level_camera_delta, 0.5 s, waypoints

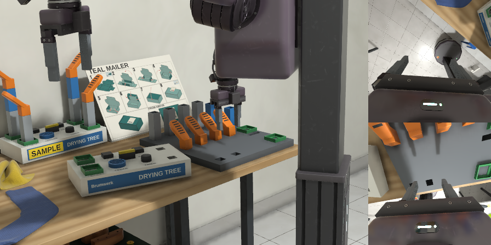R 124 501 1792, 0 100 0, 83 0 55, 62. L -233 183 1110, 0 100 0, 36 0 93, 110. Base. Camera 616, -1 26 96, 100 4 0

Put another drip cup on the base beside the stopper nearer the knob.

R645517588500493500500 L500500500 B500500500
